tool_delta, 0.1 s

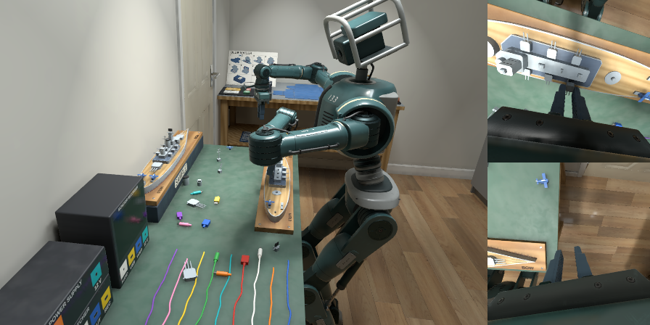R 96 506 1631, 2 100 0, -19 0 98, 23. L 112 569 1172, -20 98 2, -9 0 -100, 14. Base. Camera 655, 1 42 91, 100 -3 0

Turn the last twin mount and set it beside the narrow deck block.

R500500500 L502499502501500501496 B500500500
